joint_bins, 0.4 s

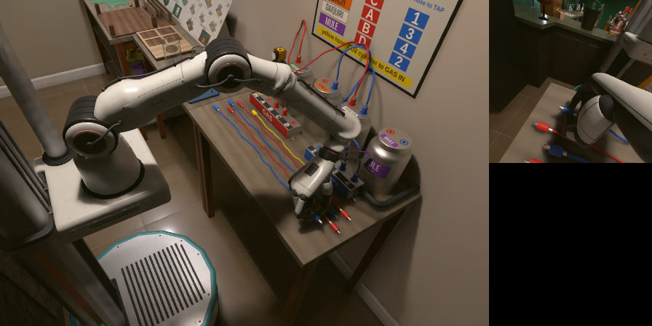R joints 19 61 69 -57 101 149, 557 -323 29, -1 -34 -94, -100 4 0, 1, tips 24 49 154, 26 81 157, 9 61 97, -14 57 87, -30 57 79. Torso joints 595. Base. Camera 69 -696 866, 36 59 -72, 87 -50 2

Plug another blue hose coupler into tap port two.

135 117 133 146 126 123 0 128 128 128 128 128 128 128 129 124 128 129 124 127 129 124 128 128 128 128
